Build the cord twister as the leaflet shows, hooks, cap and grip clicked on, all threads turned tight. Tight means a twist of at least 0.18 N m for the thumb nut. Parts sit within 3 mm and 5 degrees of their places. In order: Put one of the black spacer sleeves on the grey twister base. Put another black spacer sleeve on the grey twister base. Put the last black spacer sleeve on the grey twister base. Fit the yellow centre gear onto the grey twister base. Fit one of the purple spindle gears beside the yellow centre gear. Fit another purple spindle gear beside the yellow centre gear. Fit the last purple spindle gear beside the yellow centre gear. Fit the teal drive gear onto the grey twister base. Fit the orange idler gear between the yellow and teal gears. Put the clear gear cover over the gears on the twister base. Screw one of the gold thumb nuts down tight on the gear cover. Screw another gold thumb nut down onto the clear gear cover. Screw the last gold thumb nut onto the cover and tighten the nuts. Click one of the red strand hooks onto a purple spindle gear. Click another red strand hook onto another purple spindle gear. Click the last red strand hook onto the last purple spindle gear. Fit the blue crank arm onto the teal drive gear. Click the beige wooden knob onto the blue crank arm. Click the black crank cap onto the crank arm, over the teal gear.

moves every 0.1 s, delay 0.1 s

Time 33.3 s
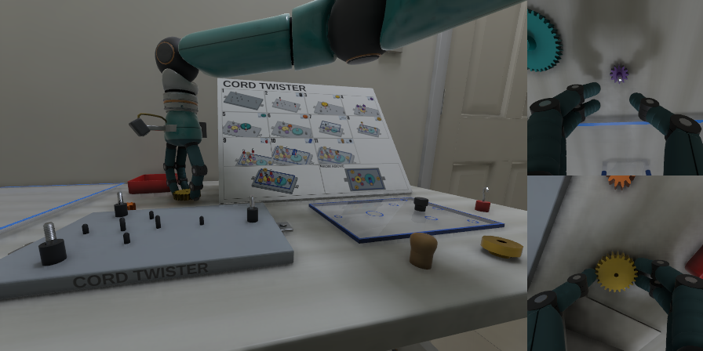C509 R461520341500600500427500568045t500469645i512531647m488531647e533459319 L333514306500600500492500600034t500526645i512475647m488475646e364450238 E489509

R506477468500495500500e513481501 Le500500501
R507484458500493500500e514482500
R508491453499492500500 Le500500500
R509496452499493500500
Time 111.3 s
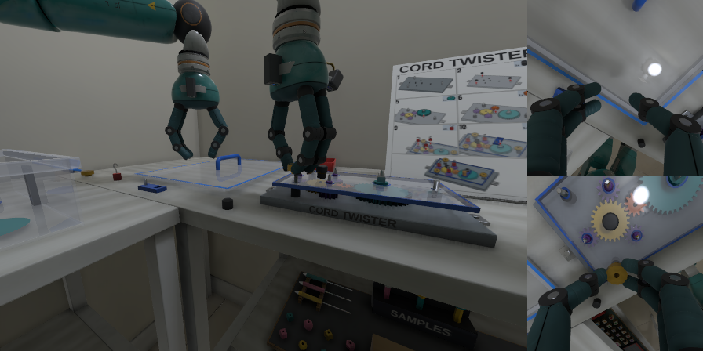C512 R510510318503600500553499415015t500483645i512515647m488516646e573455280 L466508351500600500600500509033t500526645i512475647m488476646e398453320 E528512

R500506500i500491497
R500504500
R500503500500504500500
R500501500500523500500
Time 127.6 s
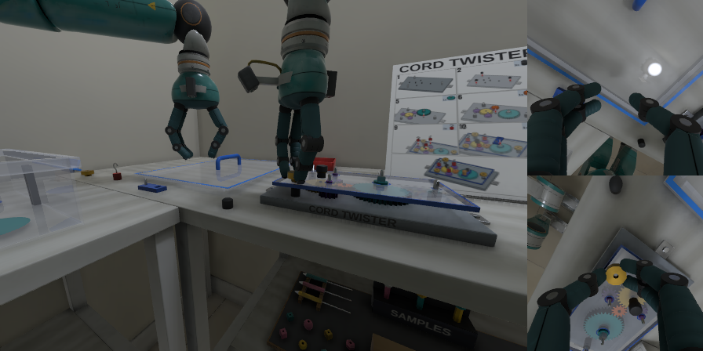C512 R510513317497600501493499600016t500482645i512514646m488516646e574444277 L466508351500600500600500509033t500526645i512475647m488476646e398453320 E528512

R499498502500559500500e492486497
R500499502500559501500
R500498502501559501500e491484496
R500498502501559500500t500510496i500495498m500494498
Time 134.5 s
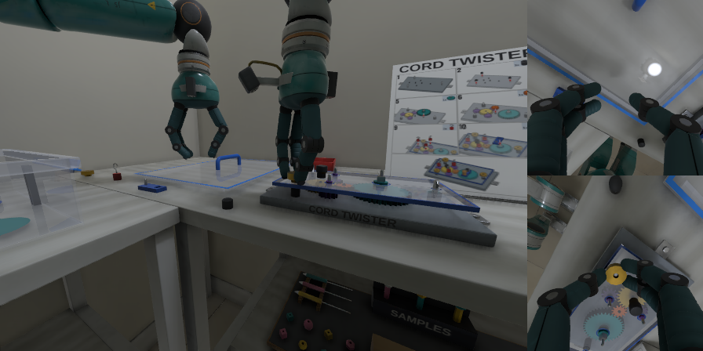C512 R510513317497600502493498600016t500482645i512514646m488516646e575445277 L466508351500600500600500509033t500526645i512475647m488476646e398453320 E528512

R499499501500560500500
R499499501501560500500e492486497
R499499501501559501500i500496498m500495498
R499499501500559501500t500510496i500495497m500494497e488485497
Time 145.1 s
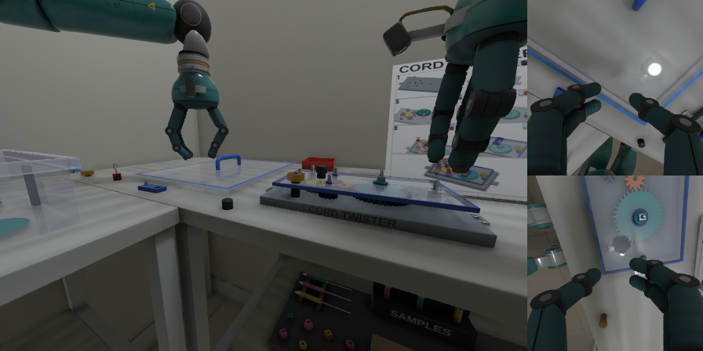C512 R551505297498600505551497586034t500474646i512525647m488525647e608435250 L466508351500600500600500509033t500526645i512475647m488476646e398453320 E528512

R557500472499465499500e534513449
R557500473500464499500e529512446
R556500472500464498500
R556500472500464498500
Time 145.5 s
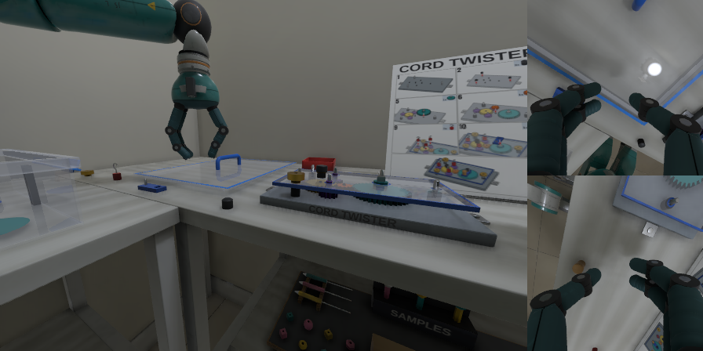C512 R575505285496600504501496600034t500474646i512525647m488525647e623440228 L466508351500600500600500509033t500526645i512475647m488476646e398453320 E528512

R556500472499464499500
R557500472499464499500
R556500472500464498500
R556500472500463498500
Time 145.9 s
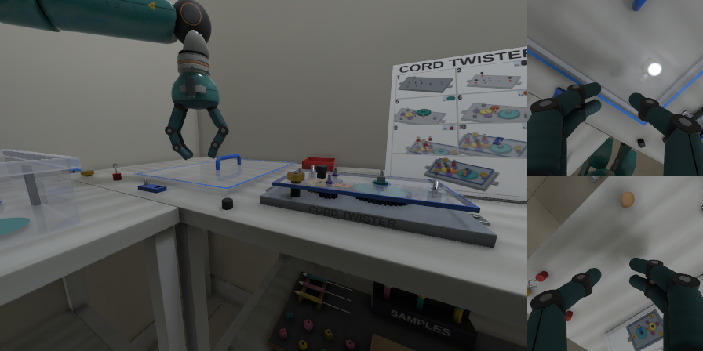C512 R599505273496600502451496587034t500474646i512525647m488525647e629445204 L466508351500600500600500509033t500526645i512475647m488476647e398453320 E528512

R555500471500464499500
R555500471500464499500
R554500468500463498500
R550501466499463498500
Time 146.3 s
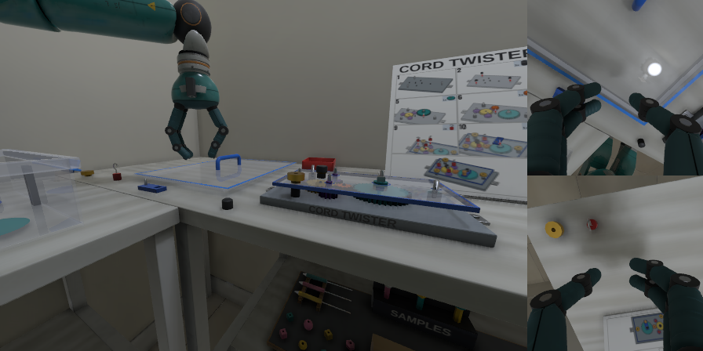C512 R625505258497600501411496545034t500474646i512525647m488525647e627448183 L466508351500600500600500509033t500526645i512475647m488476646e398453320 E528512

R536502461499464498500
R519506458500464498500e488505464
R504516465500464498500
R495524478500465499500
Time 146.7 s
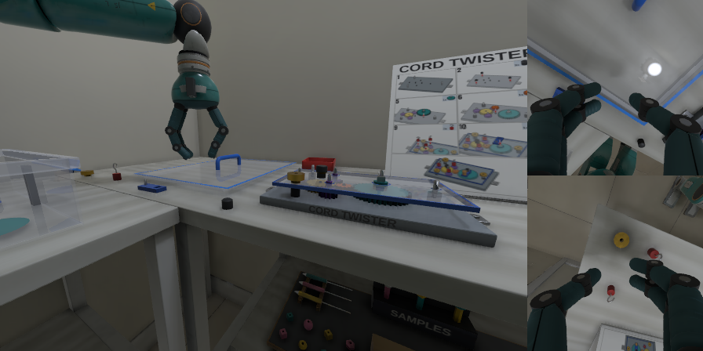C512 R636507244498600501400498500034t500474646i512525647m488525647e623449172 L466508351500600500600500509033t500526645i512475647m488476646e398453320 E528512

R494524488499470499500
R496518494500478499500
R498509497500488499500
hold
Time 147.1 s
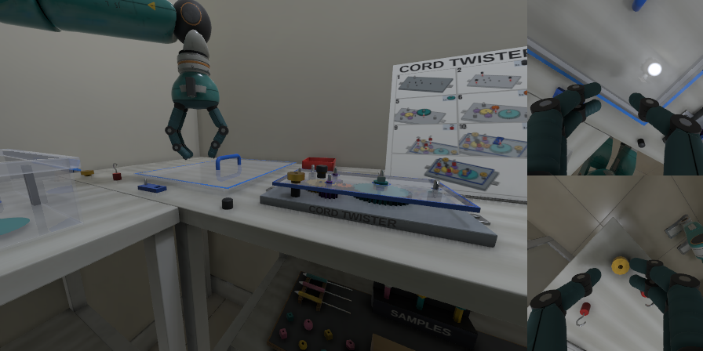C512 R633516239500600500407500462034t500474646i512525647m488525647e620450166 L466508351500600500600500509033t500526645i512475647m488476646e398453320 E528512

hold
hold
R497508501
R495516501
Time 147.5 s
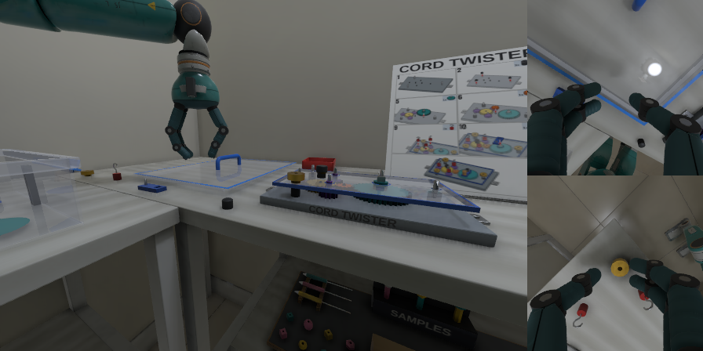C512 R633516239500600500408500461034t500474646i512525647m488525647e620450165 L466508351500600500600500509033t500526645i512475647m488476646e398453320 E528512

R496517501
R499512501
R500507500
hold
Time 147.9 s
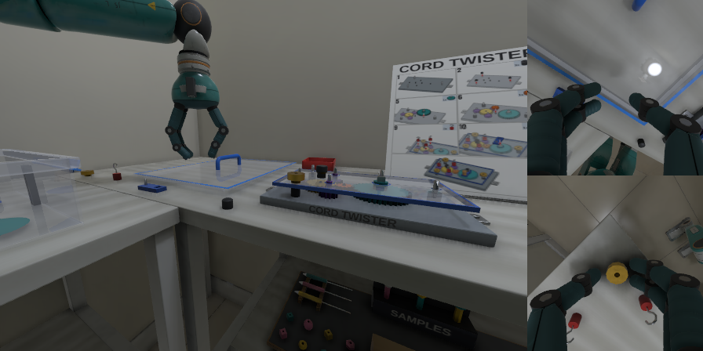C512 R632522239500600500408500461034t500474646i512525647m488525647e621450166 L466508351500600500600500509033t500526645i512475647m488476646e398453320 E528512

hold
R500501500t500506500i500495500m500495500 L492496502
R500500500 L482492505500499500500
Rt500506500i500495500 L470491508
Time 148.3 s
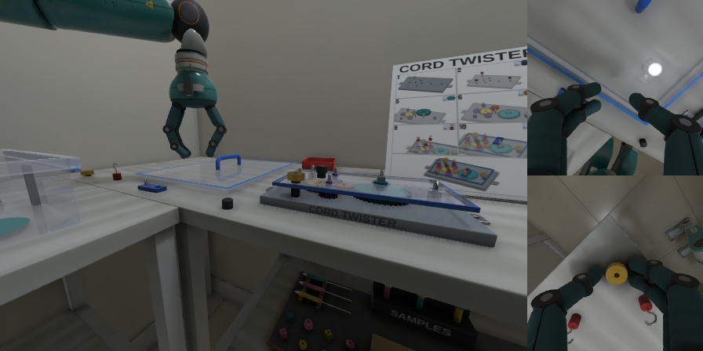C512 R632522239500600500408500461029t500477646i512523647m488523647e621450166 L464507352500600500600500509033t500526645i512475647m488476646e397453319 E528512

Rt500506500i500495500m500495500 L460493510
Rt500506500i500495500m500495500 L452496512500499500500
Rt500506500i500495500m500495500 L448498513
Rt500502499i500499500m500499500 L447499513
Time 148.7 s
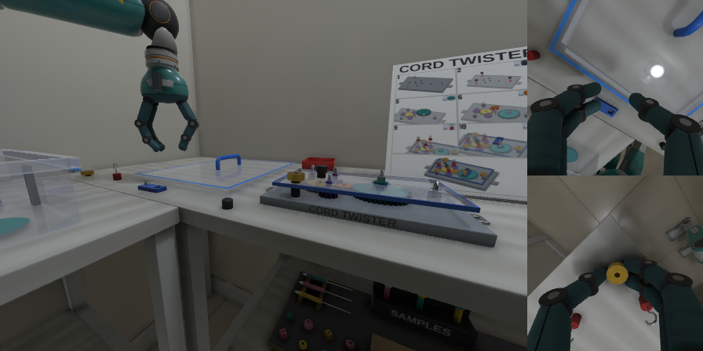C512 R632522239500600500408500461019t500482647i512518647m488518647e621450166 L443504357500600499599500510033t500526645i512475647m488476646e388448307 E528512

Rt500505498i500497499m500497499 L447500513501499500500
Rt500509496i500494498m500494498 L447500514
R500499500t500510496i500493497m500493497 L447500514500499501500e492497485
R500494500 L447501513e494500490
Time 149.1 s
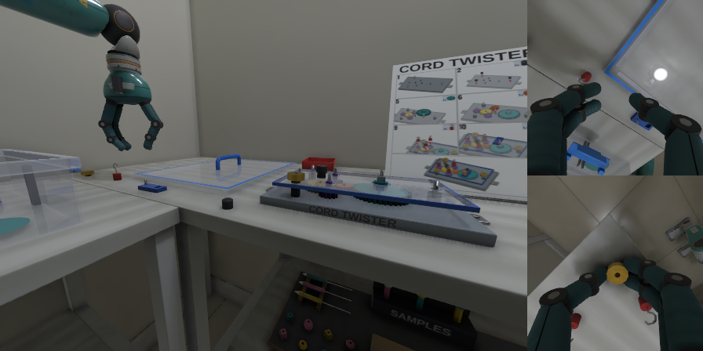C512 R632522239500600500408500461018t500483646i512518647m488518647e621450166 L423504362500600500599500511033t500526645i512475647m488476646e384444300 E528512

R499487501500499500500i500493497m500492497 L448502513
R496477503500495500500t500510497i500493498m500493498 L449507513501499500500
R491469505500490500500 L450512512
R477467513500484500500 L457517510500499501500
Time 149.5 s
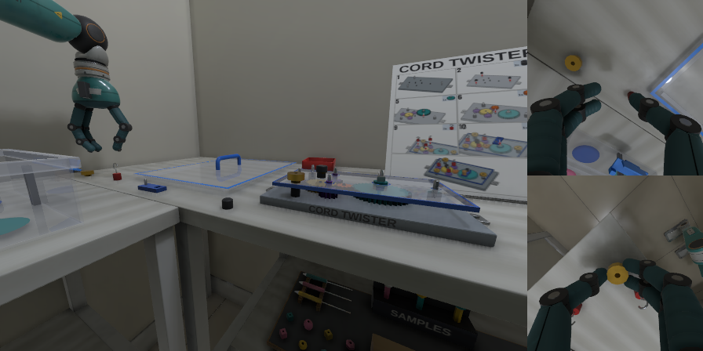C512 R630513240500600500411500454017t500484646i512517647m488518647e620449166 L399507369501600500599499513033t500526645i512475647m488476646e381444296 E528512

R464471521500480501500 L468520508
R455483531500479501500 L479518506
R451495538500479500500 L487514504
R450500543500478500500 L494507502
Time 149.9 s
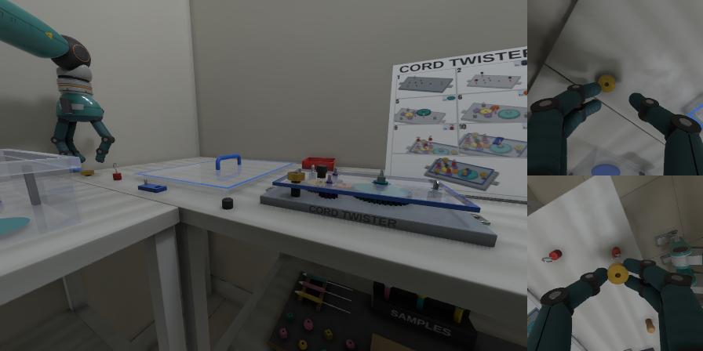C512 R615505250500600500426500433017t500484646i512518647m488518647e623448173 L389514372500600499599500513033t500526645i512475647m488475646e382445298 E528512

R452500545500478500500e511492561
R452500546500478501500e505490566 L500500500501499500500
R454500546500479501500e499491567
R454501546500479501500e494494566
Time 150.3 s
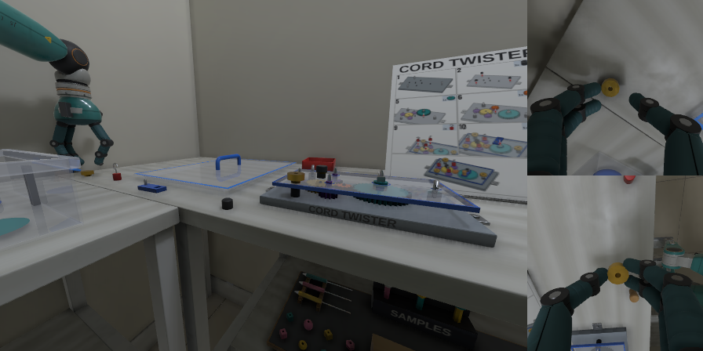C512 R595505269500600499452499412017t500484646i512518647m488518647e628445199 L388515372500600500599500514033t500526645i512475647m488476646e382445298 E528512

R454500547501479500500e488495566
R454500546501478500500e483497563
R454500545501478501500e477499561
R456501544500479501500e473500557
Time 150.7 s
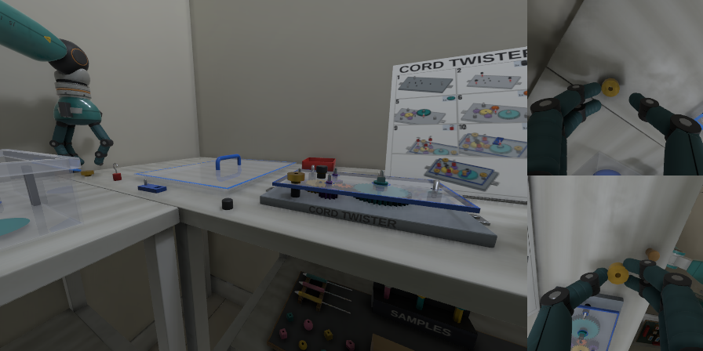C512 R575505289500600499482500402017t500484646i512518647m488518647e624443228 L388515372500600500599500514033t500526645i512475647m488476646e382445298 E528512

R459502541501479500500
R465504535501478500500
R472506528501479500500
R481507519500483500500
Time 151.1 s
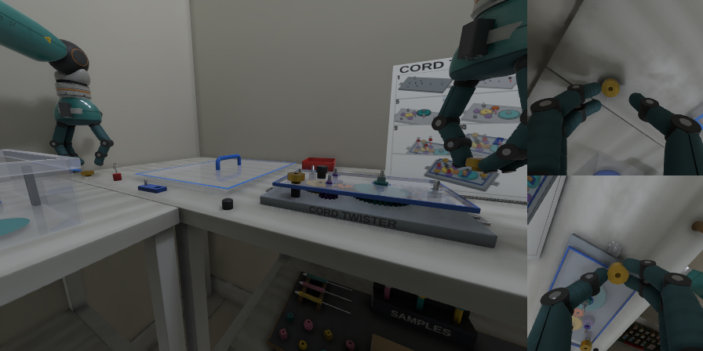C512 R559507305500600500514500401017t500484646i512518647m488518647e612444250 L388515372500600500599500514033t500526645i512475647m488476646e382445298 E528512

R488508512500487500500
R495505506501493500500
hold
hold
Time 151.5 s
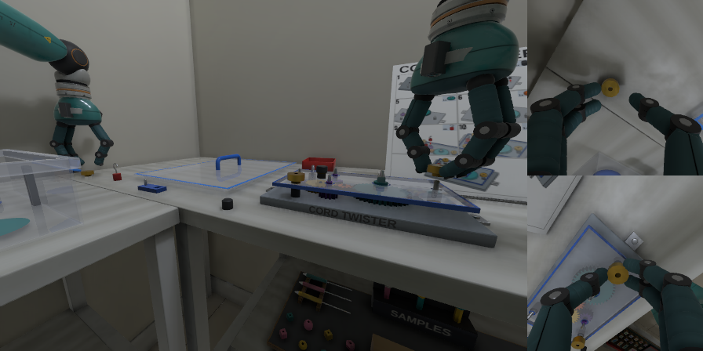C512 R554509310500600500530500404017t500484646i512517647m488518647e607447257 L388515372500600500599500514033t500526645i512475647m488476646e382445298 E528512

R500500499
hold
Rt500510496i500491497m500491497 L498501500500502500500
R498501499499500500500t500511496m500490497 L496503501500505500500
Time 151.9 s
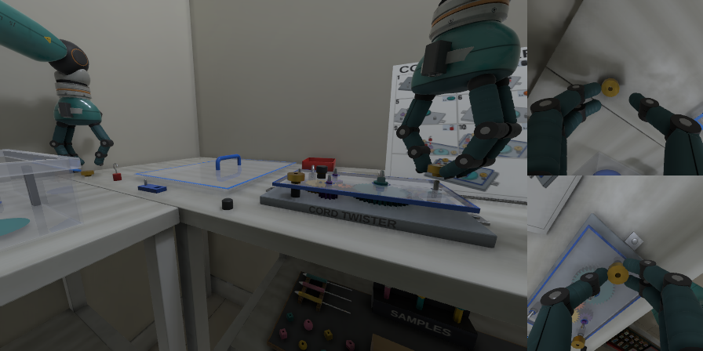C512 R554509310500600500529500404017t500484646i512517647m488518647e607447257 L388515372500600500599500514033t500526645i512475647m488476646e382445298 E528512

L495507501500505500500
R499501499 L497512501
R500502500 L499514500
R500504500 L500513500
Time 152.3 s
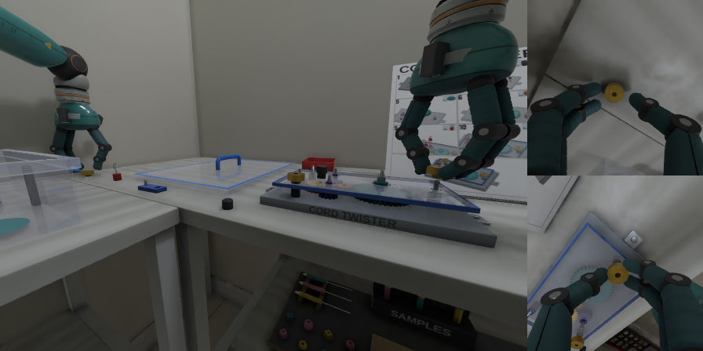C512 R554510309500600499529499404016t500484646i512517647m488517647e607447257 L387519372500600500600500509033t500526645i512475647m488476646e382445299 E528512

R500506500e500500500 L500509500
R500506500e500500500
R500504500e500500500
R500504500
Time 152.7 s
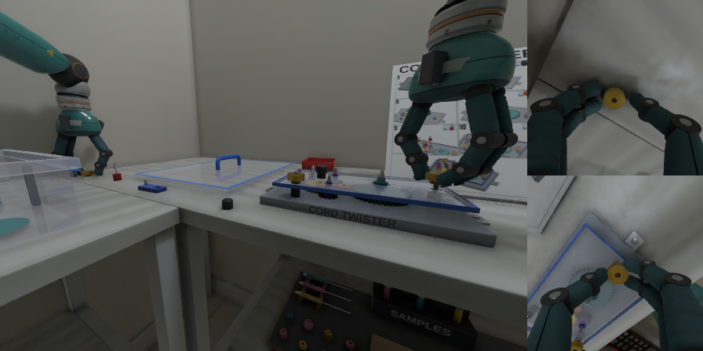C512 R554512309500600499529499404016t500484646i512517647m488517647e607448258 L387522372500600500600500508033t500526645i512476646m488476646e383446300 E528512

R500502500500512500500 Li500499500m500499500
R501501500500535500500
R501500500500551501500e499493498
R501500500500556501500
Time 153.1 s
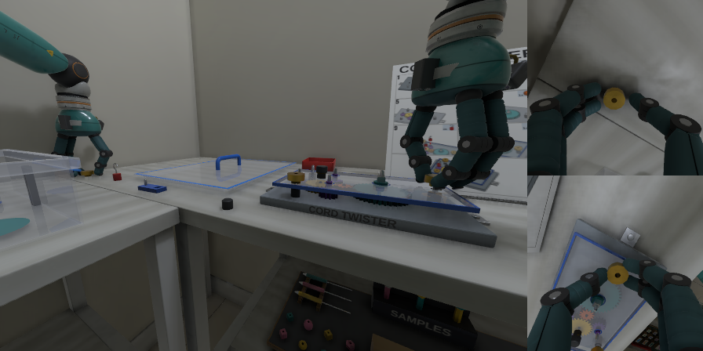C512 R554512309499600499487499401016t500484646i512517646m488517646e607446257 L387522372500600500600500509033t500525645i512475646m488475646e383446300 E528512

R501500499500557500500e499490497 Lm500499501
R501500499500557500500
R501500499500557500500
R500500499500558501500e498490497
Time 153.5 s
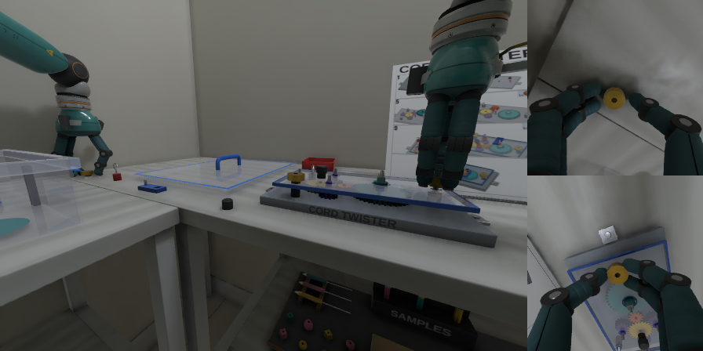C512 R555513309499600500424499435016t500484646i512517646m488517646e607444256 L387522372500600500600500509033t500525645i512475646m488475647e383446300 E528512

R500500499500558501500
R500500499500557500500
R499500499500557500500e497490498
R499500499500557500500
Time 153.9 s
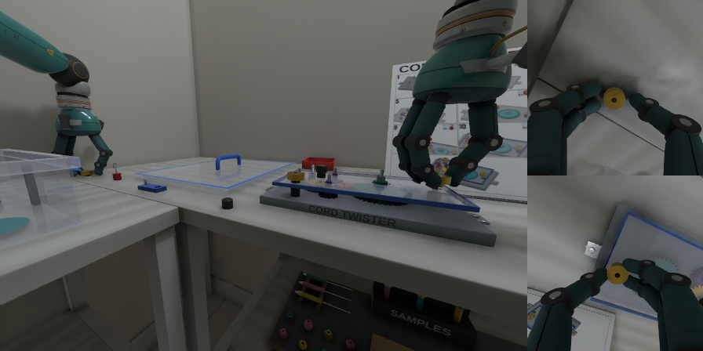C512 R555513309499600500401499514016t500484646i512517646m488516646e606440255 L387522372500600500600500509033t500525645i512475646m488475647e383446300 E528512

R499500499500557501500e496489498
R499500499501557501500
R498499500501557500500
R498499500500557500500e492488500 Lm500500499
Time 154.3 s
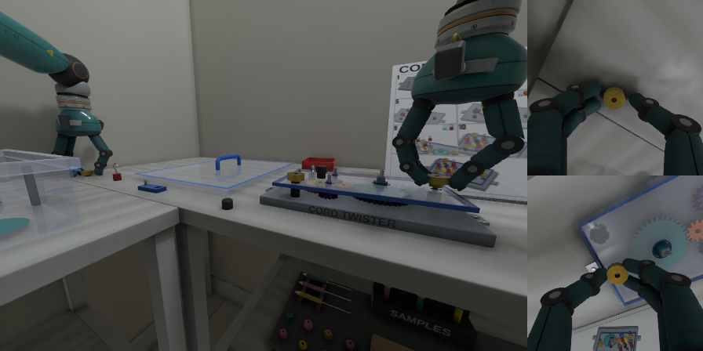C512 R555513308500600501444499583016t500484646i512517646m488516646e604436255 L387522372500600500600500509033t500525645i512475646m488475647e383446300 E528512

R498499500500557501500
R498499501500557501500e491487500
R498499501500558500500 L500501500
R498499501501558500500
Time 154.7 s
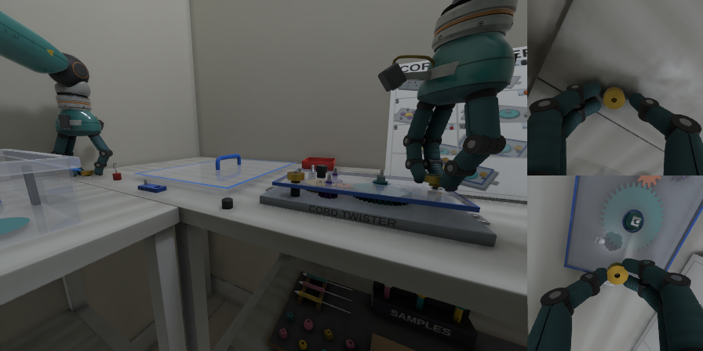C512 R554513308500600500525500597016t500484646i512516646m488517647e601431255 L387522372500600500600500509033t500526645i512475646m488475646e383446300 E528512

R498499501501557500500e490488500 Lm500500501
R499499502500557500500
R499499502500557500500e494494501 Lt500501501
R499499502501557500500
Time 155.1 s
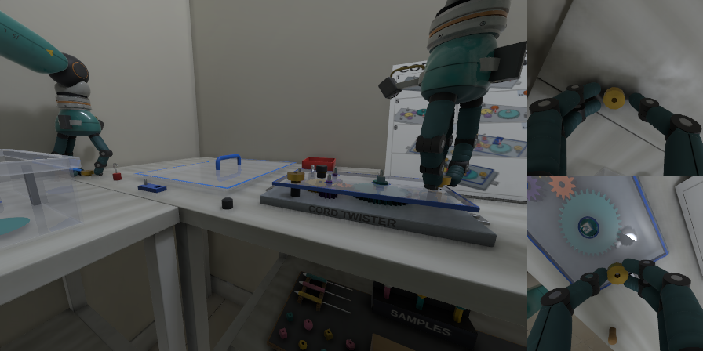C512 R554513308501600500589499546016t500484646i512516646m488517647e597426255 L387522372500600500600500509033t500526645i512475646m488475646e383446300 E528512

R499499502501557501500
R500499502501557501500
R500499502500545500500e490489499 Lt500501500
R500499501500523500500
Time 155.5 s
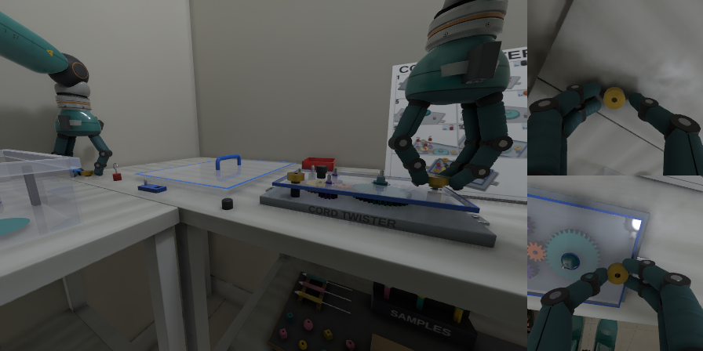C512 R553513309500600500594500466016t500484646i512516646m488517647e595424255 L387522372500600500600500509033t500526646i512475646m488475647e383446300 E528512

Lm500499500
L500501500
hold
Rt500506498i500496499m500495499 Lt500495500i500504500m500505500
R500500500500498500500t500500499i500499500m500499500 L500500500
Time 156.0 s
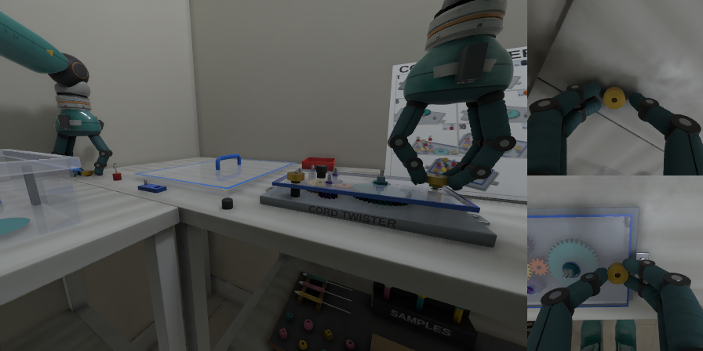C512 R553513309500600499590499456016t500484646i512517647m488517647e593422255 L387522372500600500600500509033t500525645i512475646m488476646e383446300 E528512

R500500501500497500500t500498500i500501500m500501500 Li500504500
R500500501500495500500t500497500i500503500m500503500 Lt500495500i500504500m500505500
R500500500500482499500t500497500i500504500m500504500 Lt500495500i500504500m500505500
R500501499500461499500t500497500i500504500 Lt500495500i500504500m500505500
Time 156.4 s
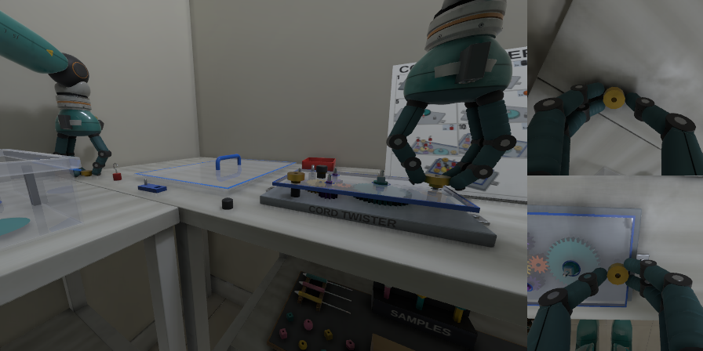C512 R554513309501600500593499463021t500482646i512519647m488520647e593422255 L387522372500600500600500509022t500520645i512480646m488481647e383446300 E528512

R500501498499447500500i500501500m500502499e510512501 Lt500499500i500504500m500502500
R501501499499442500500t500497500m500500499 Li500505500m500499500
R501500499500442499500t500498500 Lt500496499i500501500m500503499
R501500499500442499500m500499500e510512500 Lt500493497i500503498m500505498
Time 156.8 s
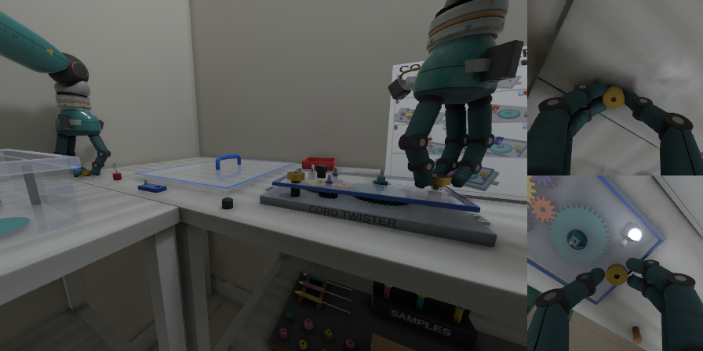C512 R554513309501600500593499538026t500478646i512521647m488522647e597427255 L387521372500600500600500509020t500519646i512483647m488482647e383446300 E528512

R501500499500442500500 L501498500t500491497i500504498m500507498
R501500499499442500500e508511500 L502492500t500493497i500504498m500506498
R501501499499442500500 L507483499500497500500t500494498
R501500500500441500500e507509499 L514475498500491500500
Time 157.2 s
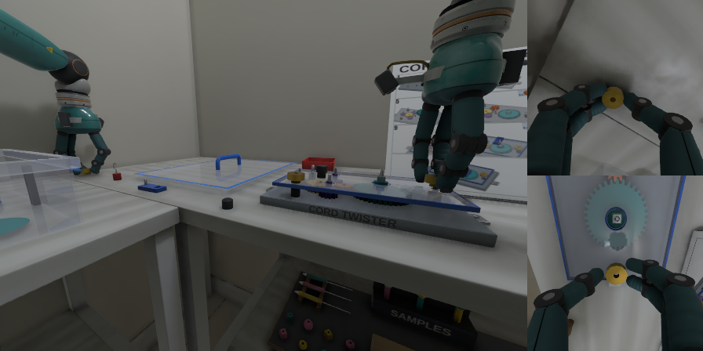C512 R554513308500600501522499598026t500478646i512521647m488521647e603433255 L388518372500600500599500510018t500517645i512482646m488483647e382445299 E528512

R502500500500441500500 L526471495500484500500
R501500500500441499500 L539470492500477500500i500505499e498498496
R501501500500442499500 L548476490499474500500t500493498m500506498e499501499
R501500501500442500500 L554484489499473500500m500507498
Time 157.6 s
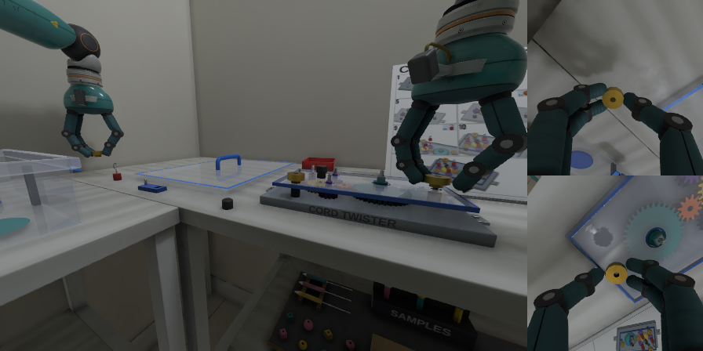C512 R555513308500600501449499586026t500478646i512521647m488521647e605437255 L400507369500600500594500535018t500517645i512482646m488483647e382444297 E528512

R501500501500441500500e504510501 L558493488499472500500t500492497i500506498
R501501501500442500500 L559498488500472500500
R500500501499442499500e502508502 L558500488500472499500m500507498
R500500501500442499500 L558500488500472499500
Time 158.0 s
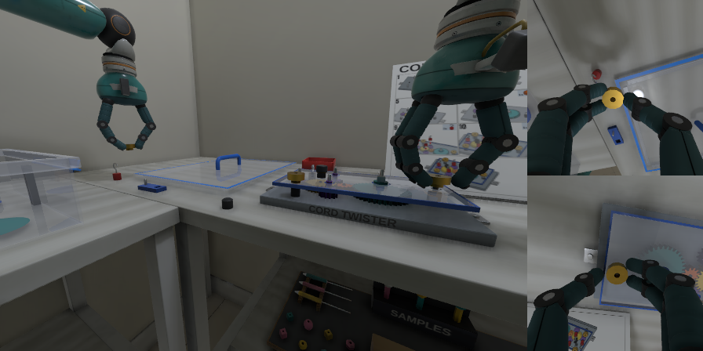C512 R555513309499600500400499507026t500478646i512521647m488521647e607442256 L427504363499600500569500572017t500517645i512482646m488483647e384446302 E528512

R499500502500441500500e501509503 L558500488499472500500
R500501501500441500500 L558500488499472500500
R499500501500441500500e500507503 L558500488500472500500
R499500501500442499500 L558501488500472500500
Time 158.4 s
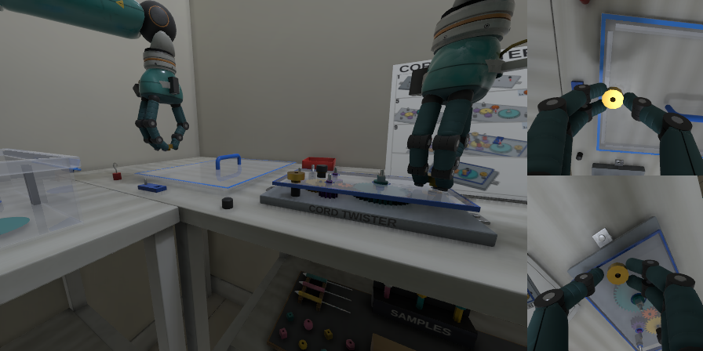C512 R555513309499600500423499437026t500478646i512521647m488521647e607445256 L449504358499600500540500592017t500517645i512482646m488483647e390449310 E528512

R499500501500442499500 L558500488500472500500
R499501500499441500500e500507503 L558501488500472500500e535510531
R499500500500441500500 L558500488500472500500e539506529
R499500499500441500500 L558500488500472500500e543508528
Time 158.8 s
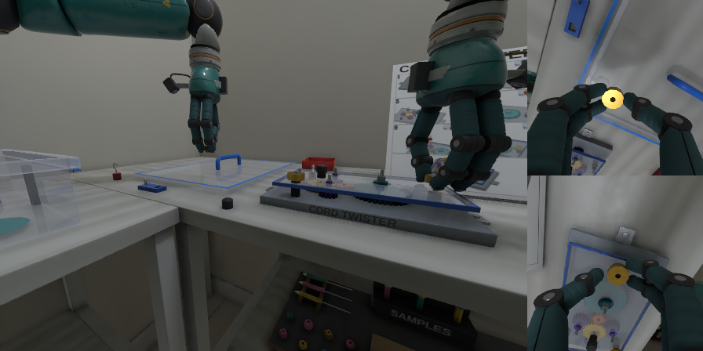C512 R554513310499600499498499400026t500478646i512521647m488521647e607448258 L474504353499600500500500600017t500517645i512482646m488483647e403454324 E528512

R499500499500454500500 L558500488500472500500e545508525
R499500500500477500500 L558500488500472499500
L557501487500472500500
L557502487500472500500
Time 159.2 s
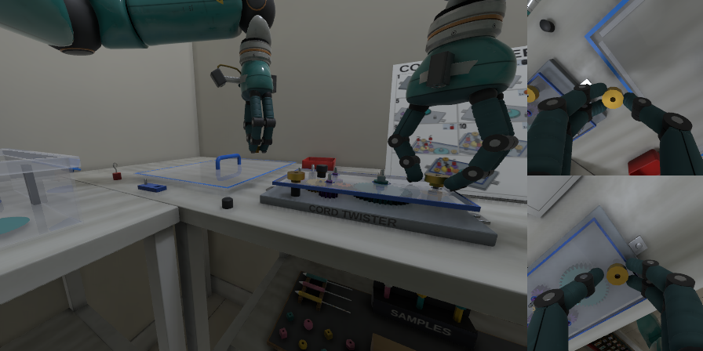C512 R554513309500600499548499412026t500478646i512521647m488521647e608450258 L498504347500600500460500592017t500517645i512482646m488483647e423457335 E528512

L552503489501472500500
L544505491501472500500
L532507494500475499500
L521508496500480499500
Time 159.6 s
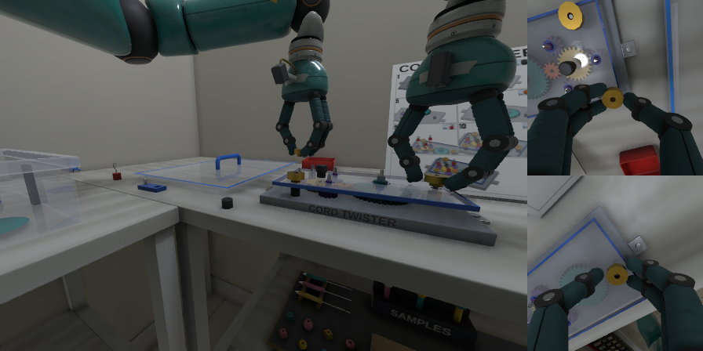C512 R554513309500600499548499412026t500478646i512521647m488521647e607450258 L519506342499600500427499568017t500517645i512482646m488483647e444459339 E528512

L511506498500487500500
hold
L501501500500499499500
L500500500
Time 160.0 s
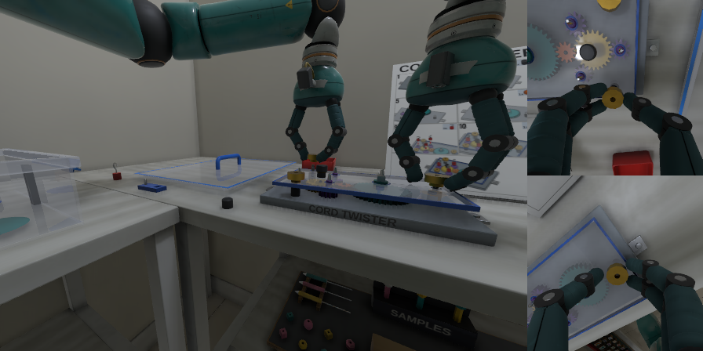C512 R554513309500600499548499412026t500478646i512521647m488521647e608450258 L523508342499600499417500556017t500517645i512482646m488483647e450460340 E528512

hold
R500499500500501500500t500506500i500494500m500495500 L499500500t500491497i500508497m500509497
R500499500500503500500 L499501500500500498500t500490497
R500499500500504500500t500506500i500494500m500495500 L498503501499500497500
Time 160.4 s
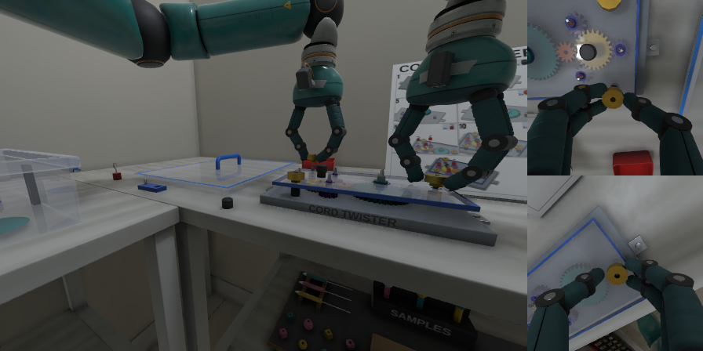C512 R554512309500600499546499411020t500481646i512518647m488519647e608450258 L523508342501600500417501556017t500517645i512483646m488484647e449460340 E528512

R500499500500505500500t500502499i500498499m500499499 L499505501
R500499500500517500500t500506498i500496498m500496499 L500507500t500490496
R501499500500537500500t500510496i500493497m500493497e499494499 L500507499
R501499500500552500500t500512495i500491497m500491497 L500505500
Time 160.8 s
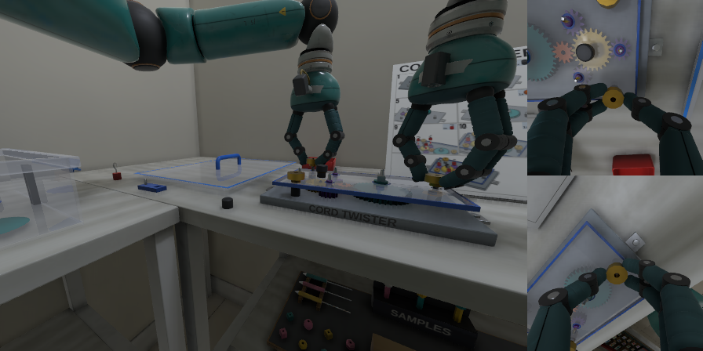C512 R554512309500600499528499404018t500483646i512516647m488518647e608450258 L523511342503600499417503556017t500517645i512483646m488484647e447461340 E528512

R500499500501557500500e499492498 L500503500
R500499500501558500500i500491497 L500502500500513500500
R500499500500559500500e499490498 L501501501500535500500e502499501
R500499500500559501500 L501501501500551500500
